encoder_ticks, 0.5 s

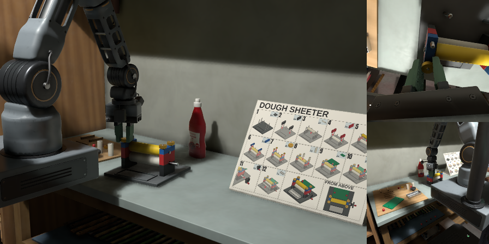R joints -5 22 133 0 25 155, 386 27 109, 0 0 -100, 50 -87 0, 20. Torso joints 450. Base. Camera -605 -1067 483, 74 64 -22, 66 -75 0
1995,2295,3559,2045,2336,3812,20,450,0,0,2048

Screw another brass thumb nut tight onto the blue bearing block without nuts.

1996,2296,3557,2045,2337,3992,35,450,0,0,2048
